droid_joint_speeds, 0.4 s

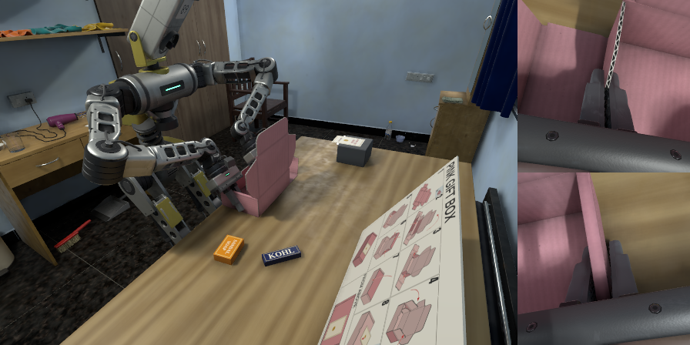R joints 75 43 -104 121 27 -79 95, 453 -161 23, 62 -9 -78, -8 -100 6, 14. L joints 94 18 -126 112 33 -66 114, 472 49 25, 67 -6 -74, -9 -100 0, 2. Torso joints 359. Base. Camera 835 -734 528, -42 76 -49, 89 45 -6

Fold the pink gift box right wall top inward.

[0.04, 0.14, 0.09, 0.14, 0.07, 0.09, 0.01, 0.88, 0.13, 0.05, 0.08, 0.07, 0.29, 0.03, -0.15, 0.72, 0.001, 0.000, 0.001, 0.002]
